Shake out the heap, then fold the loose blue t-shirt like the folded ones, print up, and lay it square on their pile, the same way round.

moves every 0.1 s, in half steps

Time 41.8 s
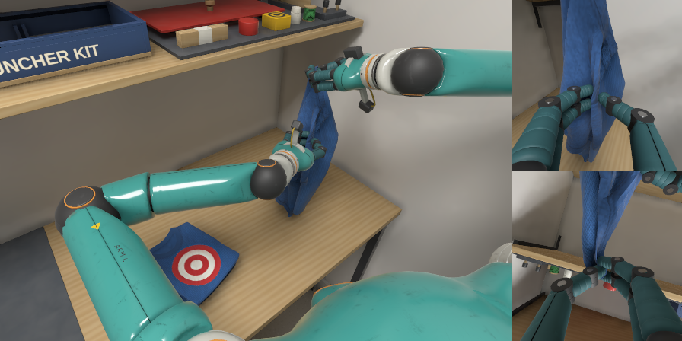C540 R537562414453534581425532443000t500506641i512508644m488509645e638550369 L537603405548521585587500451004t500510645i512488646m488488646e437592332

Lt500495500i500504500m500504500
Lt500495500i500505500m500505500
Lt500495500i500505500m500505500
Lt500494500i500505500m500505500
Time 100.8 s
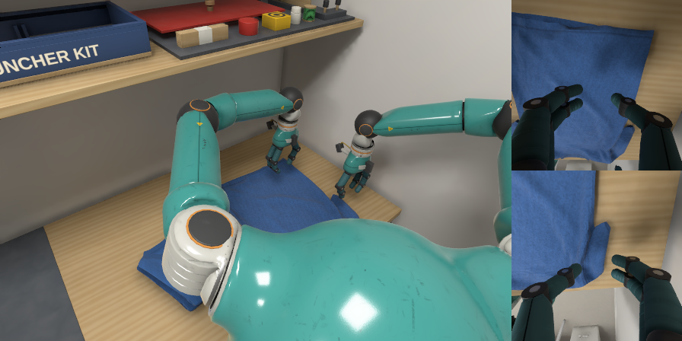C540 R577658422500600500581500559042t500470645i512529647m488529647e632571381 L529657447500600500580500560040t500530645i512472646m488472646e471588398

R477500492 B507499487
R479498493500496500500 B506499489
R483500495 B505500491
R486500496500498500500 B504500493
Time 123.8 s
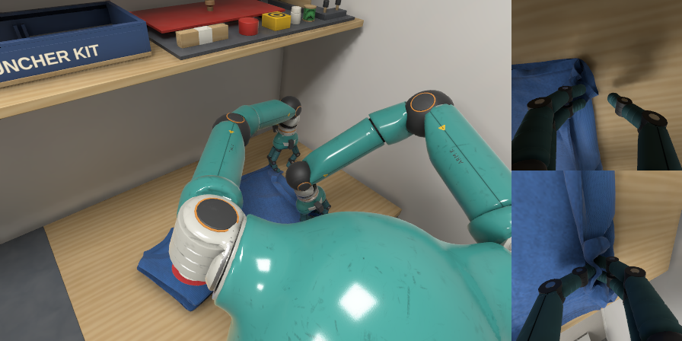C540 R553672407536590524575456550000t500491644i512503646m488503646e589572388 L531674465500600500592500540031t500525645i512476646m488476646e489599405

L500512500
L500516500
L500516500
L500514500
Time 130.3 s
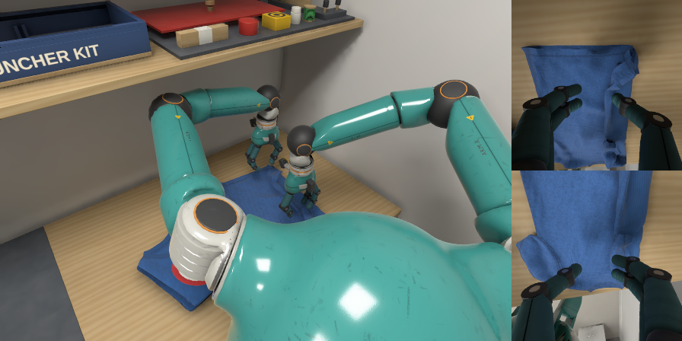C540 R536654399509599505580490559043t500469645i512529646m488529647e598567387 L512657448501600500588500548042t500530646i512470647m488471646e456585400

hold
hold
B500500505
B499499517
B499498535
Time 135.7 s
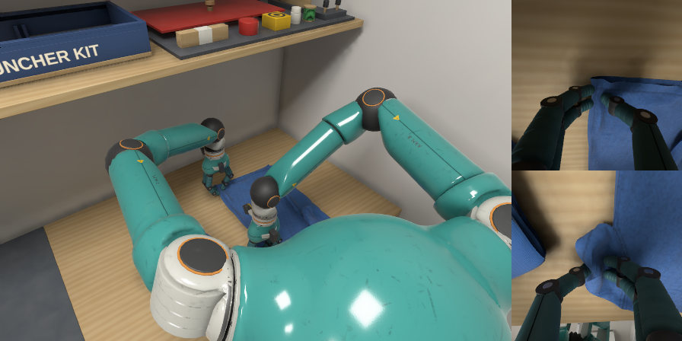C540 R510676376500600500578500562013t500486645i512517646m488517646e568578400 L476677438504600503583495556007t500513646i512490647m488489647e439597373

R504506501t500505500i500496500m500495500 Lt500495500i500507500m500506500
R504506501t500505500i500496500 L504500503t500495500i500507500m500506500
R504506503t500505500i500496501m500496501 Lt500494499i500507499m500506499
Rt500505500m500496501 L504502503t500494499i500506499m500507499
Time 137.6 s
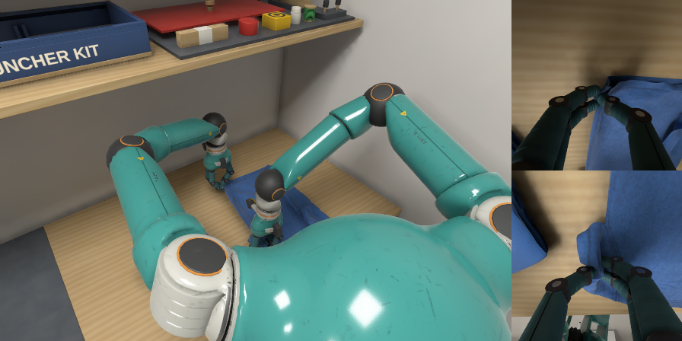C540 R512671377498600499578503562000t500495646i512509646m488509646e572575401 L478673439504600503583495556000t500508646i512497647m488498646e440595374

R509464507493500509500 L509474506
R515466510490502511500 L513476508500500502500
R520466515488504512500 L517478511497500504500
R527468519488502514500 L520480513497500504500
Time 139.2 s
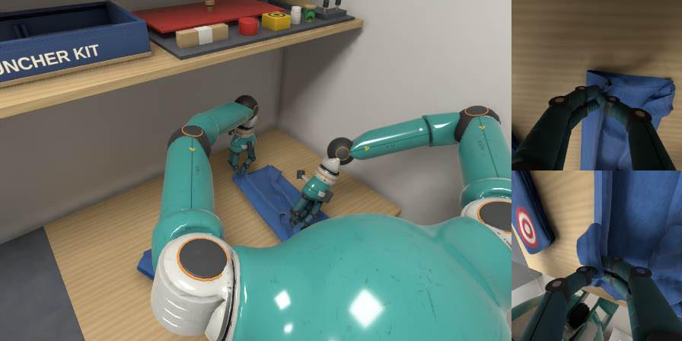C540 R535664394455584468568555548000t500495646i512508646m488508646e630589402 L495668451495600497583506556000t500508646i512497647m488498646e469596385

R522532516490500515500 L517526511500500502500
R518530513492500513500 L513524510
R517526511494500509500 L511518508
R502500502500500500500 L500492500
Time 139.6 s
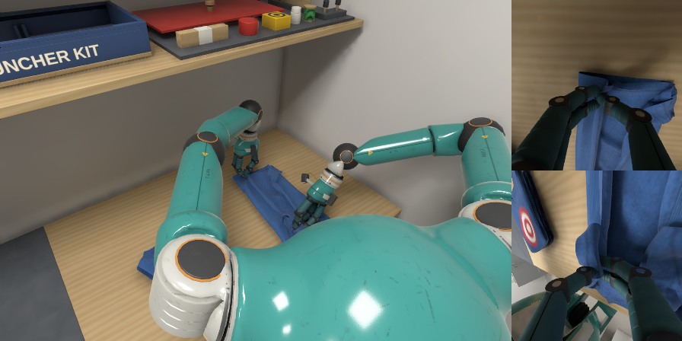C540 R537667395451580465565561546000t500495646i512508646m488508646e633594400 L497672453494600497583506556000t500508646i512497647m488498646e476600386

L494488497
hold
hold
hold
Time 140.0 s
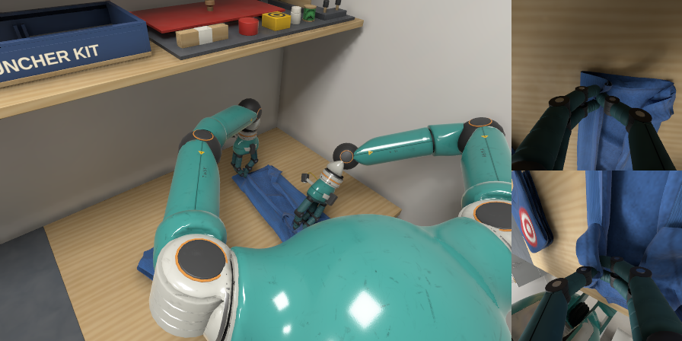C540 R537667395451580465565561546000t500495646i512508646m488508646e633594400 L496671452494600497583506556000t500508646i512497647m488498646e473598385

R498500498
R493500495
R487500492
R489502492
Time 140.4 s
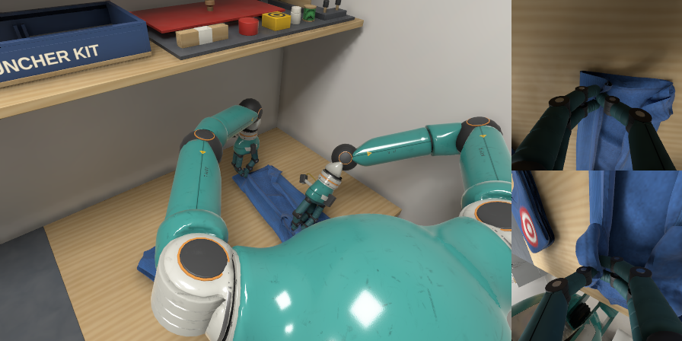C540 R535667394451579465565561546000t500495646i512508646m488508646e632594401 L497671452494600497583507556000t500508646i512497647m488498646e474598385

hold
R500498500
hold
hold
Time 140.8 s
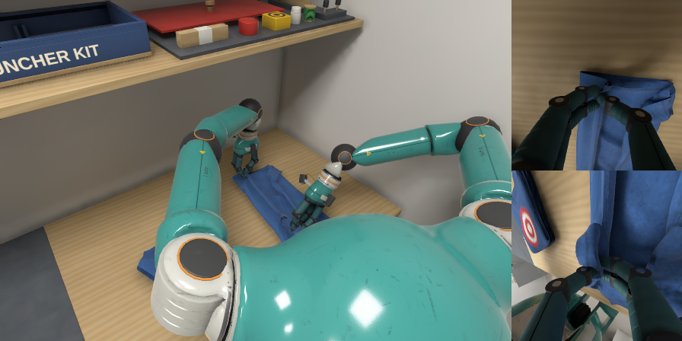C540 R535667394451580465565561546000t500495646i512508646m488508646e632594401 L497671452494600497583507556000t500508646i512497647m488498646e474598385

R500500498503500494500 L498500500
R500500498508500489500 L496500497500500498500
R502498498513500484500 L494502497
R507500497516500478500 L494506497500500498500
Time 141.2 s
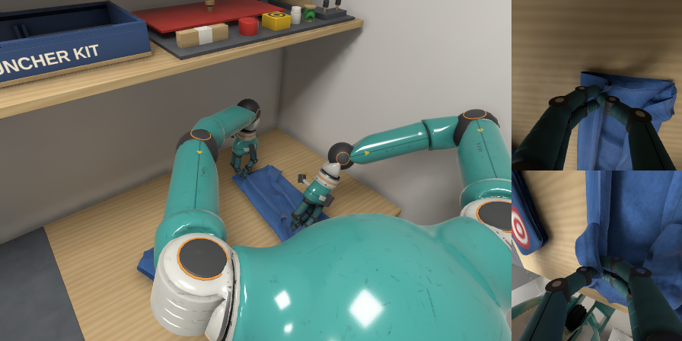C540 R536667393458586471570551550000t500495646i512508646m488508646e629590402 L496671452495600497583506556000t500508646i512497647m488498646e472598385

R508502499518500477500 L495506495
R510504502516500476500 L493508495
R513508506516500478500 L492510497
R517512507515498480500 L494510497498500502500
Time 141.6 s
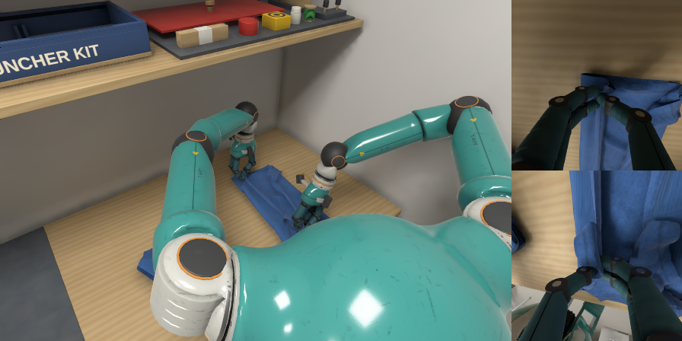C540 R538669394474595482577532555000t500495646i512508646m488508646e622583404 L494673451495600497583506556000t500508646i512497647m488498646e469599385

R515514506511498483500 L494508497
R513512506508500489500 L496506497
hold
hold
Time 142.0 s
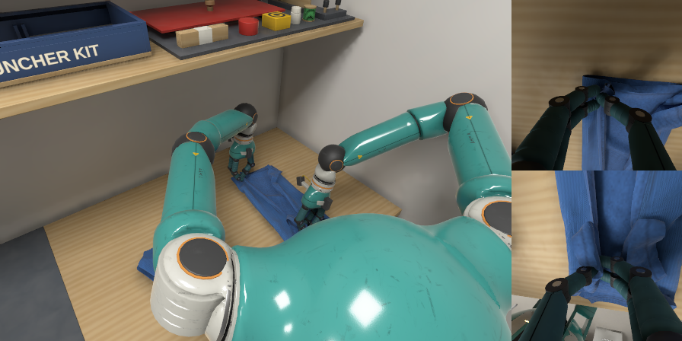C540 R541671395480597486579524556000t500495646i512508646m488508646e619581405 L494674451495600496583506556000t500508646i512497647m488498646e469600385

R500500500
hold
R500500500500500498500t500531478i500476487m500476487 Lt500469480
R502500500503500496500t500520486i500485492m500485492 L502500500t500480487i500515490m500512492
R502500502505500495500t500497496i500503498m500503498 L504500503t500501497i500494498m500492499
R504498503505500493500t500480500i500516501m500516501 L505500505t500517500i500479500m500478501
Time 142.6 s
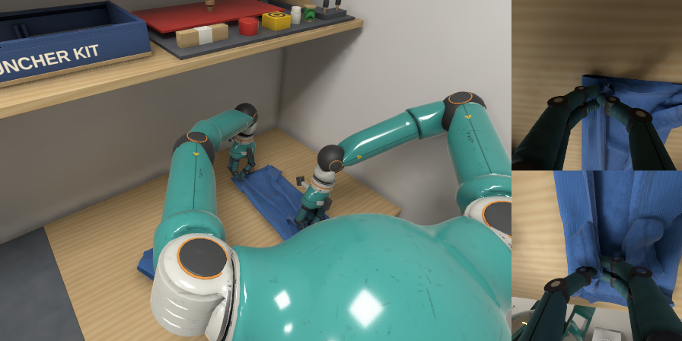C540 R541671396482598488579521557000t500494645i512508645m488509645e618580405 L494674451495600496583506556000t500508644i512496646m488497645e470600385

R504498503505500493500t500477500i500519501m500519501 L505498505t500520501i500477500m500476501
R502498500505500493500t500479502i500517502m500516502 L504498503t500518502i500479501m500480502
R502498500506500491500t500492500i500507500m500507500e477486502 L504498503t500508500i500491500m500491500
R502498502506500491500t500499500 L505498505t500502500i500498500m500498500
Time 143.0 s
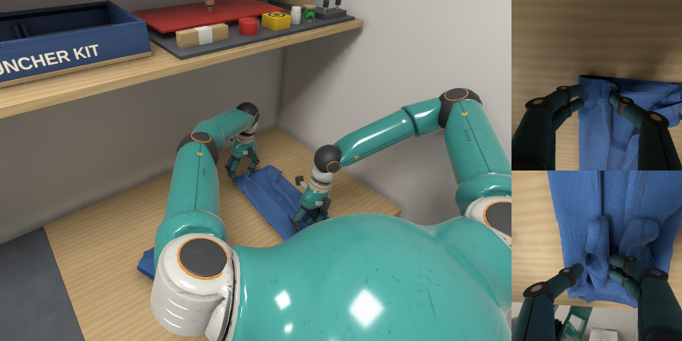C540 R542670396488599492581514558038t500472645i512527647m488526647e614578405 L495674452495600496583506556037t500527645i512473647m488473647e472600385

R504498503505500493500i500499500 L505498505
R505484505505500493500m500499500 L509486506502500498500
R507472505505502493500 L511474506505500495500
R508462503505506493500 L512464504505494493500
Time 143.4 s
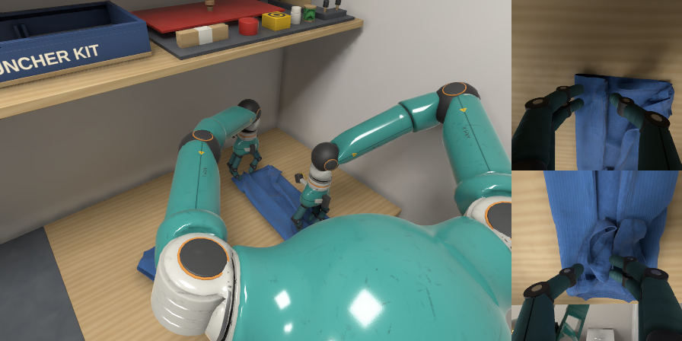C540 R543667397494600496582507557036t500473645i512526646m488526646e612575405 L497671453497600498583504556036t500527645i512474647m488474646e472598385

R510458504505512493500 L511460498505488493500
R510460504503520492500 L512458488503482494500
R510466500501528496500 L516462478500476498500
R511472498500532498500e506476491 L521468467500472500500
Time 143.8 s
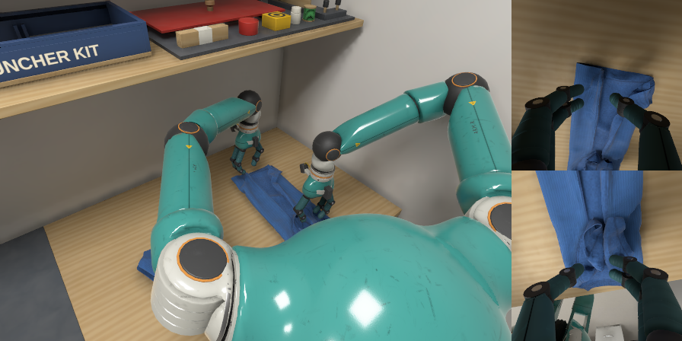C540 R545659398498600499589502545036t500473645i512526646m488525646e613569403 L500662451500600500575500567036t500527645i512474647m488474646e466593384

R511476498500532498500e504476490 L525470459500472500500
R509482495501532496500 L527476448500472500500
R507486493501530496500 L527480442500472498500
R507494493500524498500 L523488447498478498500
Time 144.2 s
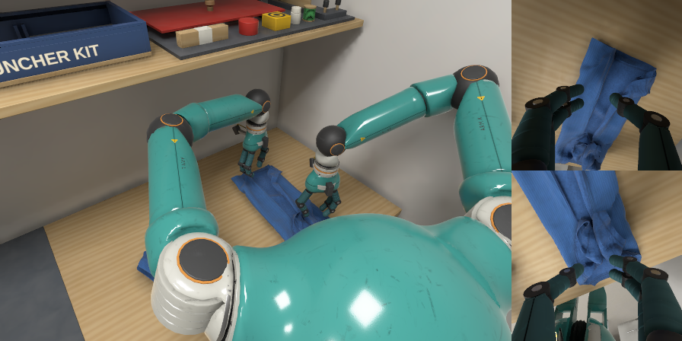C540 R547655397500600500597500523036t500473645i512526646m488525646e614564401 L506657440500600501559499581036t500527645i512474647m488474646e458587382

R505496495500518500500 L516490460498484500500
L510496477498490500500
R500500500500502500500
R500500500
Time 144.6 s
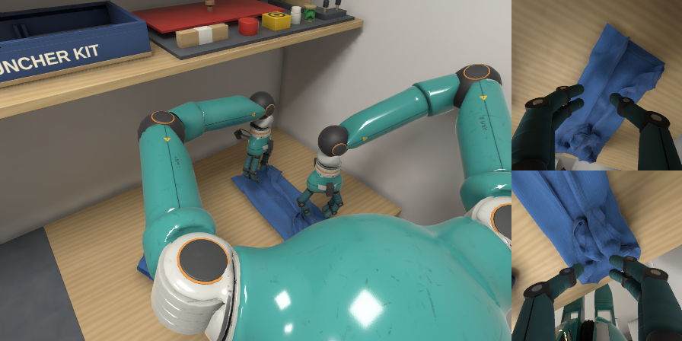C540 R548654396500600500599500515036t500473645i512526646m488525646e615564401 L508655434500600500552500585036t500527645i512474647m488474646e455585381

hold
hold
hold
L500502500
L502502500
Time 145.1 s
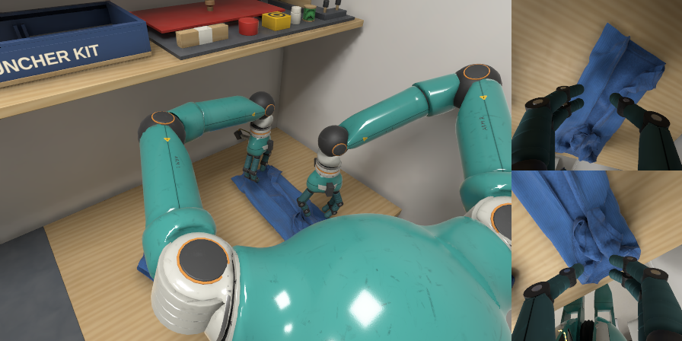C540 R548654396500600500599500515036t500473645i512526646m488525646e615564401 L508655435501600500552500585036t500527645i512474647m488474646e456586381

hold
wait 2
R502500502 B500500501
R507500505500502500500 B498501504
R515500508500504500500 B496503507
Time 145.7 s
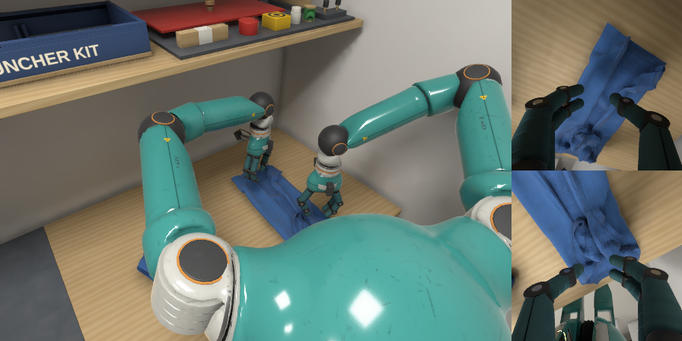C540 R548654396500600500599500515036t500473645i512526646m488525646e615564401 L508656434500600500552500585036t500527645i512474647m488474646e455586380

R522500512500506500500 B494504511
R528500515500506500500 B492505515
R533500519500506500500 B490507518
R537500522500508498500 B489508519
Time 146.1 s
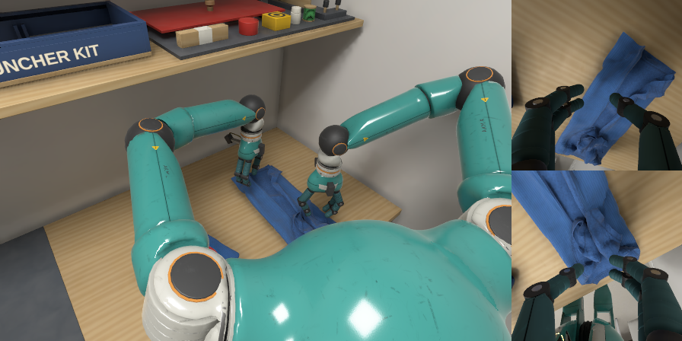C540 R548654396500600500599501515036t500473645i512526646m488525646e616564399 L500655429500600500548500588036t500527645i512474647m488474646e450586373

R537498522500508498500 B488508520
R539500522500508500500e541496486 B488507521
R541500523500508500500e539496486 B488507521
R539500522502508500500e539496486 B489507520
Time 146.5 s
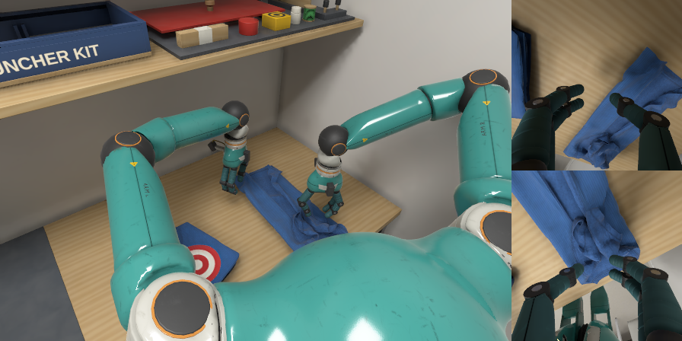C540 R548654396500600500599500515036t500473645i512526646m488525646e616564395 L490655420501600500543500590036t500527645i512474647m488474646e444586361

R535500522500508500500 B490507519
R529500519500506500500 B491506516
R524500516500506500500 B493505513
R518500511 B495504509
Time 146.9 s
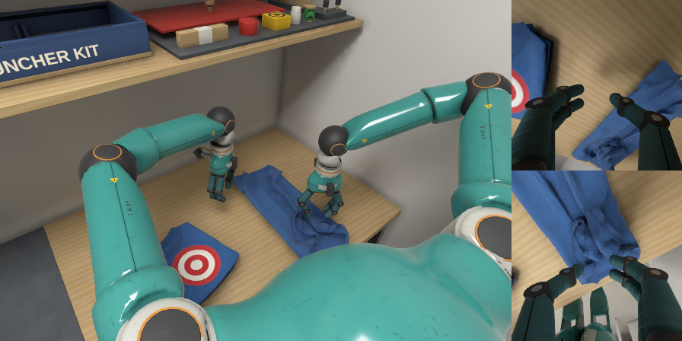C540 R548654396500600500599500515036t500473645i512526646m488525646e616565392 L482655413501600500538500592036t500527645i512474647m488474646e439586352

R511500508500502498500 B497502506
hold
hold
hold
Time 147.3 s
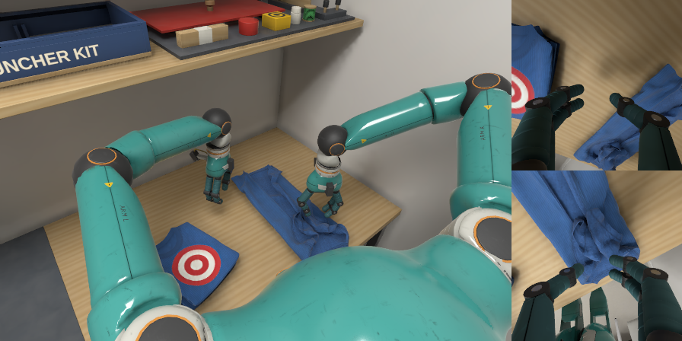C540 R548654396500600500599500515036t500473645i512526646m488525646e615565392 L481655411501600500537500593036t500527645i512474647m488474646e438586350

hold
hold
R508500499500506500500 L518500491500494500500
R518500501498516502500 L540500480500488498500
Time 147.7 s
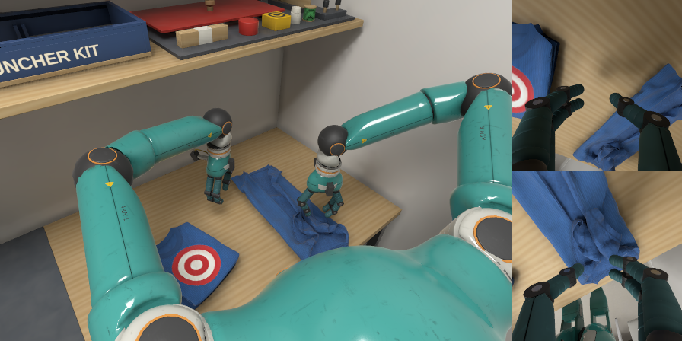C540 R549654396500600500599500513036t500473645i512526646m488525646e616565392 L482655411501600500536500593036t500527645i512474647m488474646e439586350

R528502500498524502500 L562500469503482496500
R533504499498530502500 L575500461503476496500
R535506499498532502500 L580500456503472496500
R535506499498532502500 L580500456501472496500
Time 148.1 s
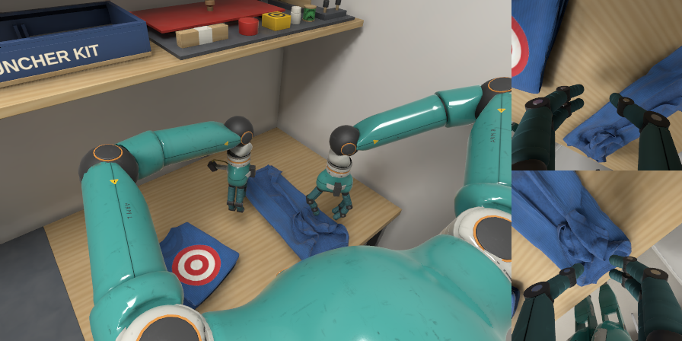C540 R555655396499600498600501492036t500473645i512526646m488525646e623565389 L497655403503600502519497598036t500527645i512474647m488474646e441584351

R533506499498532502500 L578500458501472496500
R529506498498532502500 L576502455501472496500
R527508498498532502500 L572502455501472496500
R527510496498532502500 L570502454501472496500
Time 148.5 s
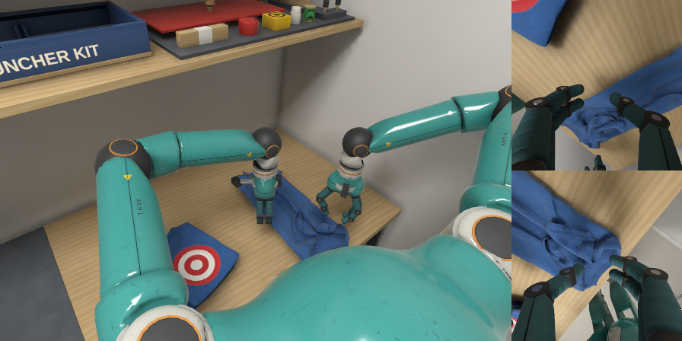C540 R562656396497600497595502468036t500473645i512526646m488525646e630567385 L514656393505600504498497600036t500527645i512474647m488474646e447583354

R527510494498530502500e523498481 L570504454501470496500
R525510494498528500500e516498486 L568508454498466498500
R521512495498526500500 L566514456498466498500
R521516493498526500500 L566520456498466498500
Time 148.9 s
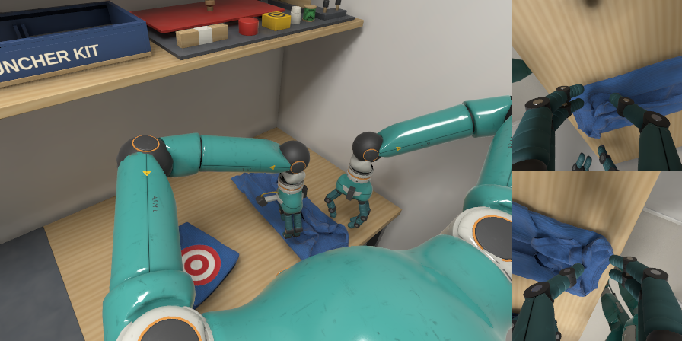C540 R567659394495600496586502448036t500473645i512526646m488525646e635567382 L529657383505600504475497597036t500527645i512474647m488474646e456583357

R521516493498526500500 L564522455498468498500
R519516493498526500500 L560524457498468498500e549504510
R515514494498522500500 L546520463498474498500
R511510496500514500500 L533514473498482500500
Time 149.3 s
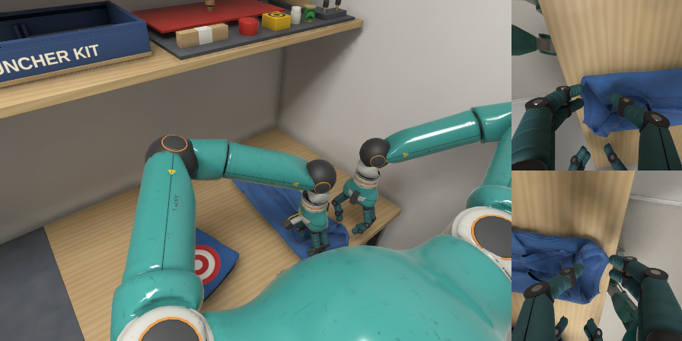C540 R571662393495600496574501433036t500473645i512526646m488525646e638569380 L541662374505600505454498589036t500527645i512474647m488474646e466585359

R505508497500508500500 L516508486500490500500
L505502497
hold
hold
